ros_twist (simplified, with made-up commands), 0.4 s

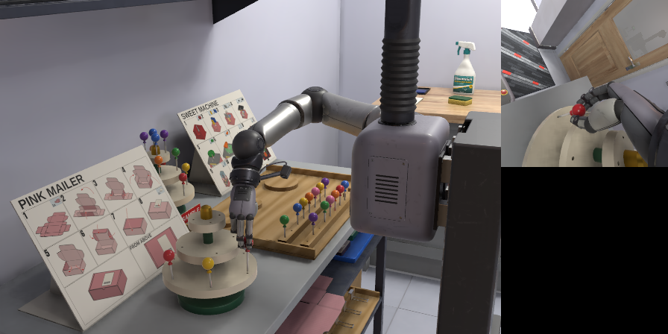R 330 85 153, 4 0 -100, -30 95 -1, 18, tips 13 24 104, 20 55 105, 5 54 105, -9 36 47. Base. Camera -163 1025 676, 43 -84 -32, -90 -44 -3

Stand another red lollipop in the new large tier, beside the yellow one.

twist: {linear: {x: 0.001, y: 0.000, z: -0.015}, angular: {x: 0.00, y: 0.00, z: 0.00}}
gripper: {position: 0.003}
thumb: {thumb_x: 0.000, thumb_y: 0.000, thumb_z: 0.000}
index: {index_x: 0.000, index_y: 0.000, index_z: 0.000}
middle: {middle_x: 0.000, middle_y: 0.000, middle_z: 0.000}
ring: {ring_x: 0.000, ring_y: 0.000, ring_z: 0.000}
cmd_vel: {linear: {x: 0.000, y: 0.000}, angular: {z: 0.000}}
